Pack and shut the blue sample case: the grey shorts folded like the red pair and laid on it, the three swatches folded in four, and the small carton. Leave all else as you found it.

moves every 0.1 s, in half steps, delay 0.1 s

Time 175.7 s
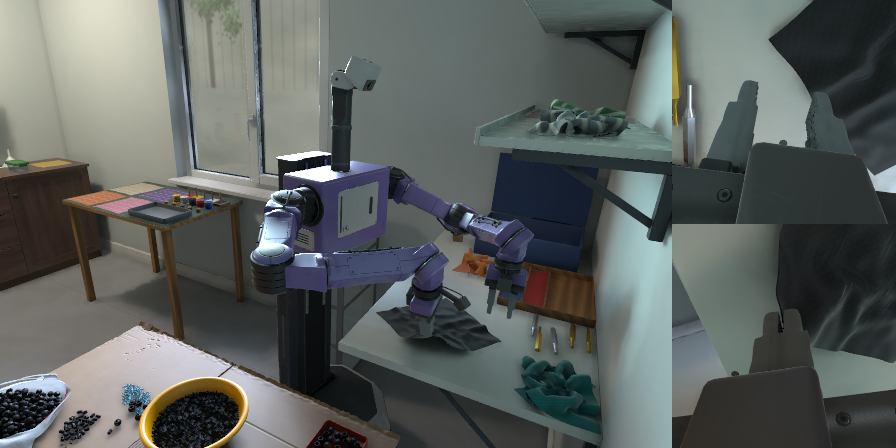C519 R560647462513597522548474584003e469596444 L613647483499600501410498544036e606606564

L499564473e464518468
L498562486
L499548496
L500528500
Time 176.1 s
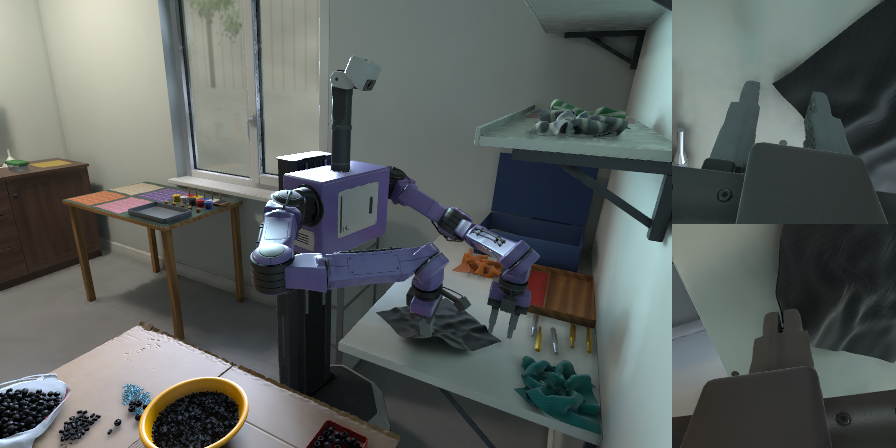C519 R560647462513597522548474584003e469596444 L613657478495600503409494541036e600609559

L501516502
L500510500500500500491
L496508501
L492504502501500502493
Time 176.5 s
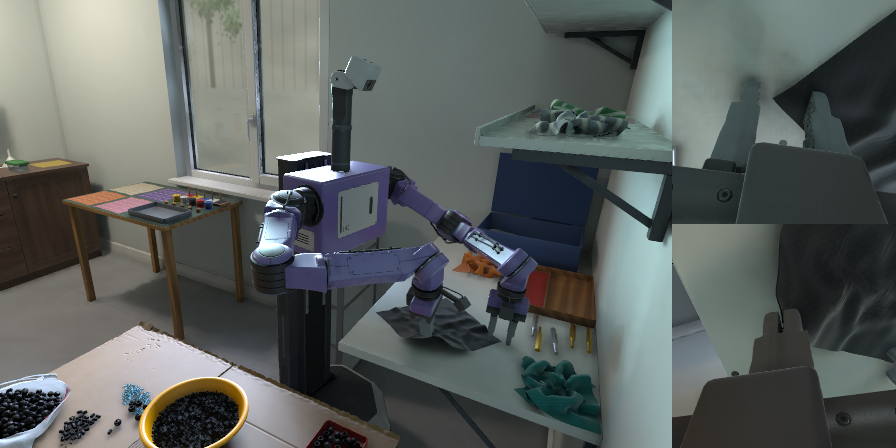C519 R560647462513597522548474584003e469596444 L613662478495600502409495541036e600610559

L489502505501500504500
L489502505502500506491
L489502507504500505500
L489502505503500503495
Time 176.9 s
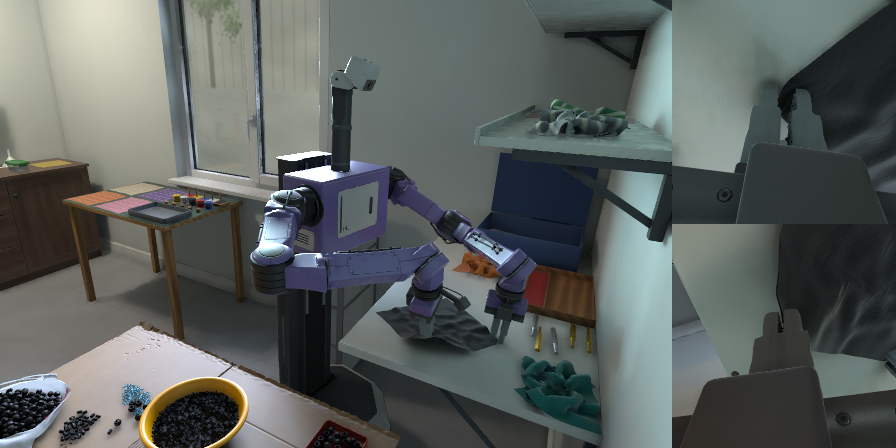C519 R560647462513597522548474584003e469596444 L612663478494600503409493541011e600610559

L489502505503500503494
L489502505501500504500
hold
L497502503
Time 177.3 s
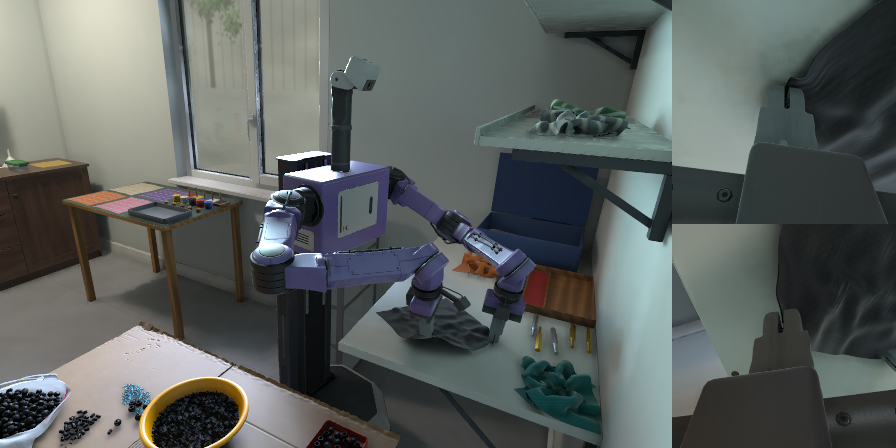C519 R560647462513597522548474584003e469596444 L610663479491600504409490541002e600611559

hold
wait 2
R500506500495490497500 L499478504496510501500
R499510502493480496500 L498456507492522502500e517500518
R496510509490472494500 L495438514488532501500e526500528
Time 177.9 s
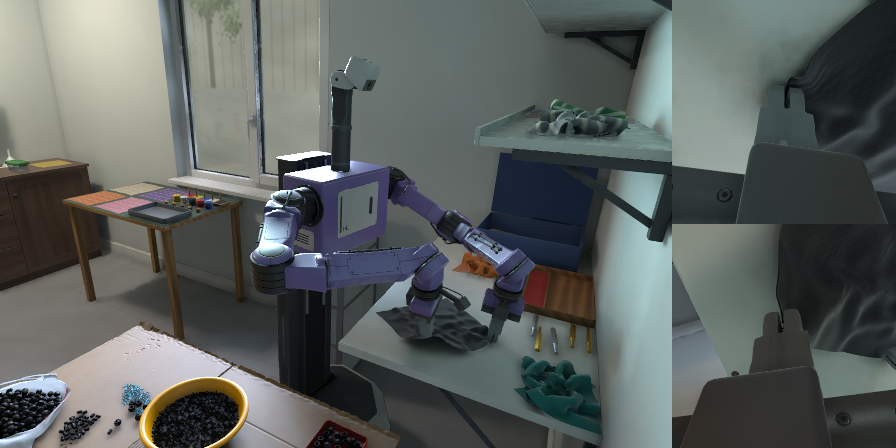C519 R560647462513597522547474584003e469596444 L609662480490599504410490542002e600611560

R494502516490470494500 L491440521488536501500e527502532
R490500525488470495500 L490444530488536501500e530504540
R486498533488470495500 L487450537488534501500
R485488542488470495500 L485454542488534501500
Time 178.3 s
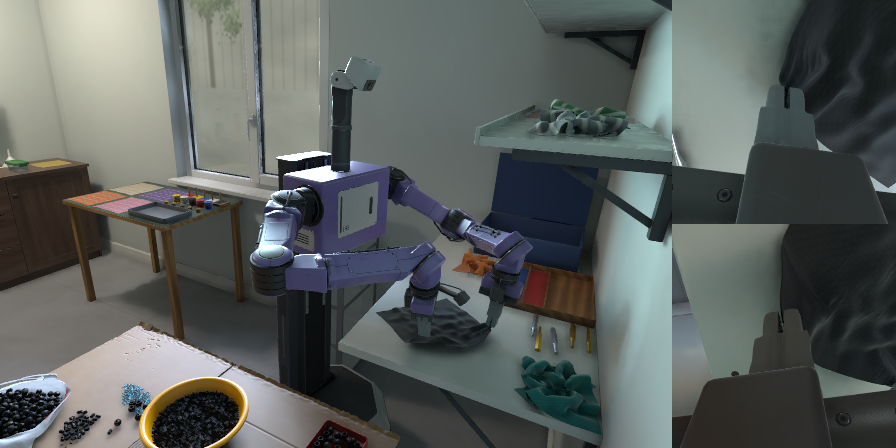C519 R559648465513597518531478593003e468597444 L608652483490600498421493561002e605611566

R482476547491470496500 L482458547487534499500
R479468551489470497500 L481462553487536499500
R478470556489470497500 L479468558489534499500e534498563
R477476560489470497500 L478476562489534499500e531502566
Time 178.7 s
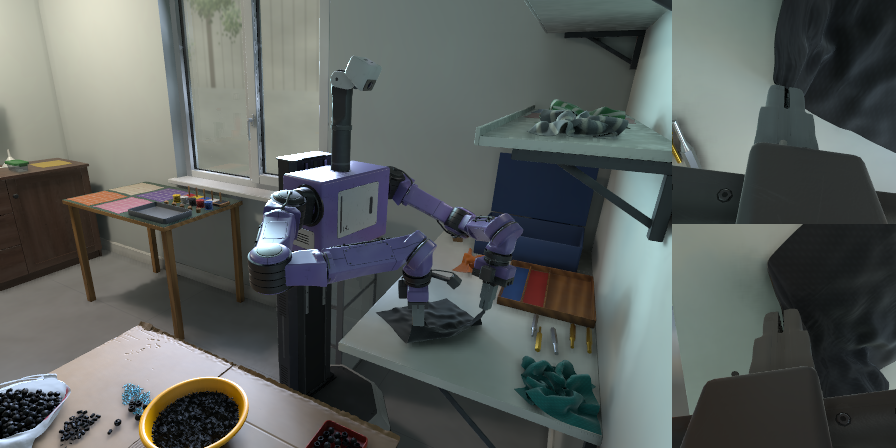C519 R556646471513598515515484597003e467595444 L606645489490599493433498574002e611612575

R478482562491470498500 L474484565489534499500e527504567
R476490563491470498500 L474490565487536499500e519514569
R474496565491468498500 L475496567489536497500e513520569
R474502565489468499500 L475502567489534497500e510520572
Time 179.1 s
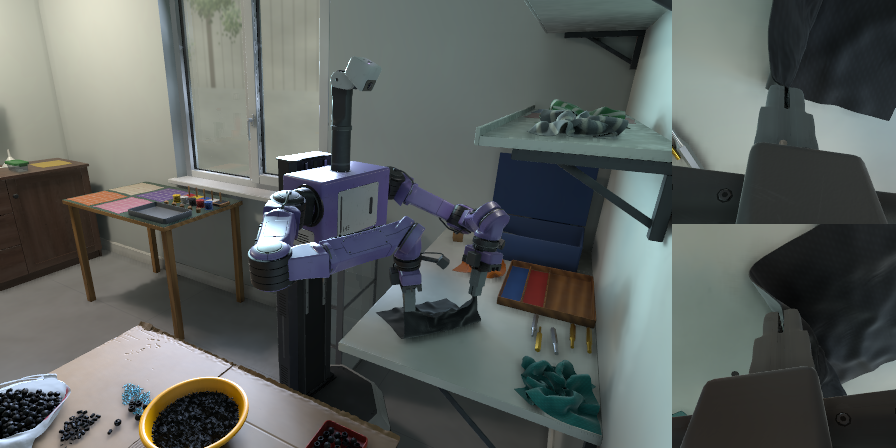C519 R552642482513599510497490599003e468594444 L602640500489599488450505587002e616613588

R474506563489470499500 L475510567489534497500e511510576
R475514561489470499500 L476516563487534497500e510502580
R477520558489470499500 L477522560486534495500e508498581
R480528555490468501500 L478528556488534495500e503502578
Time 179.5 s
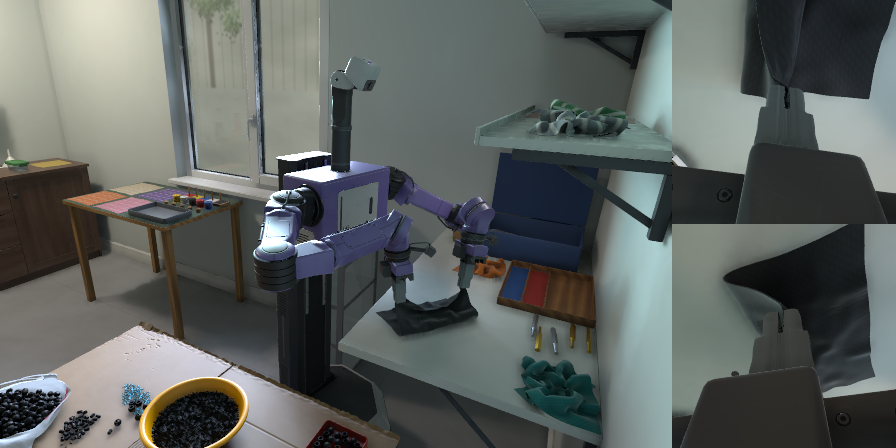C519 R548642493512599506478497597002e471594444 L597641512488598483470513594002e617616601

R481532551490470501500 L479534553488534493500e498504575
R482538547492470500500 L484540546488534493500e495502572
R484542540492470500500 L485544542488534493500e494496570
R486546533490468501500e524536510 L487548535488532493500e492494562
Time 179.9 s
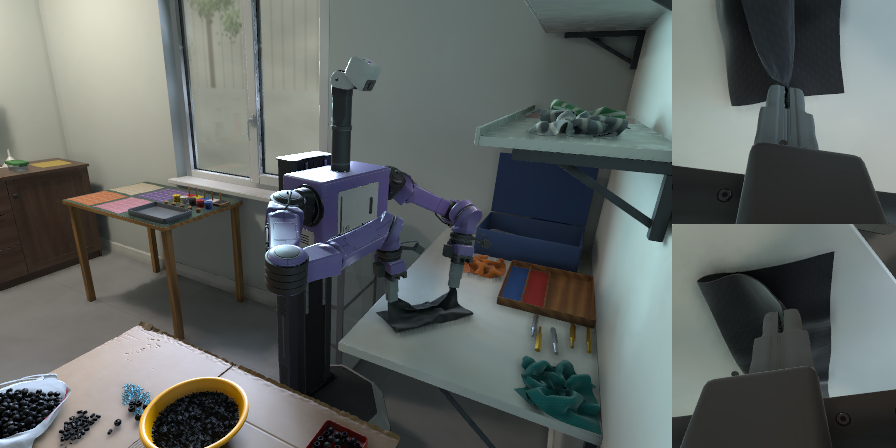C519 R544648504512599501458504590002e476597445 L593647523488596476494523597002e617616615

R489548526490468501500 L489550528488532493500
R493552519490470501500 L493552519486532494500
R495550512490472501500 L495550512488532493500
R498534507494480502500 L498536507490522494500
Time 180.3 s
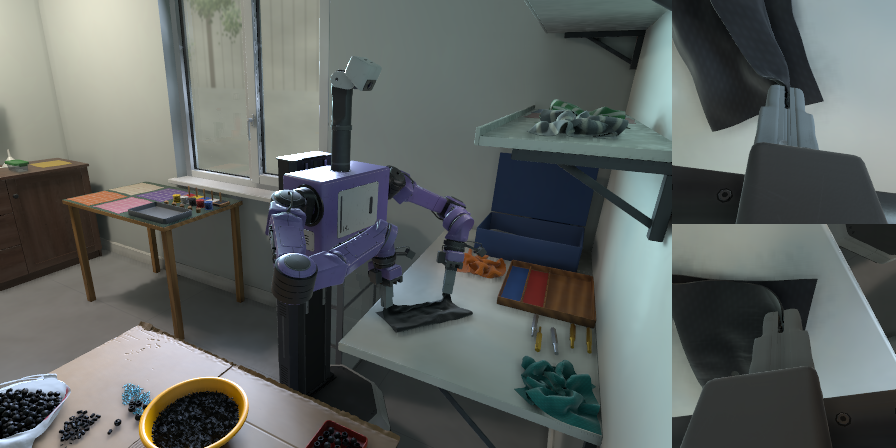C519 R541656509511599498441509580002e480603447 L591656528487595471514530594002e615616625

R499516502496490501500
hold
L500500500
hold
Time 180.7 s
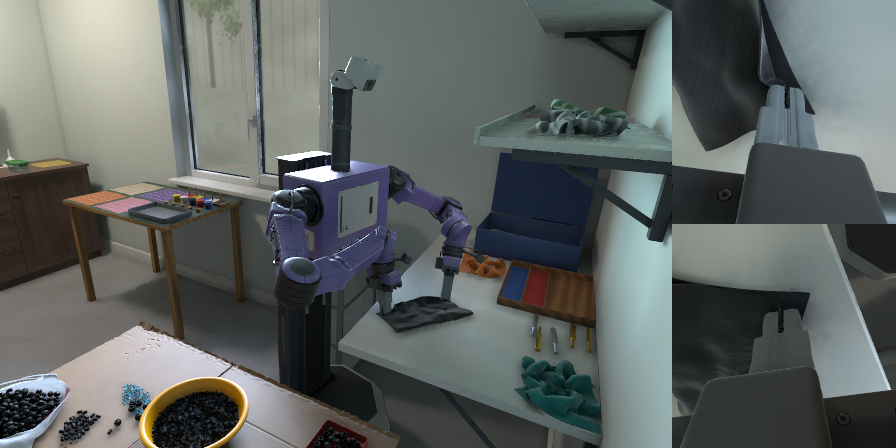C519 R541661509511599495434511574002e481605447 L590660529486594469524534591002e614617628

hold
R496500501500500500506 L503500503500500500507
R492500502500500500512 L504500505500500500513
R488500501 L504500507
R488500501500500500508 L505502509500500500520
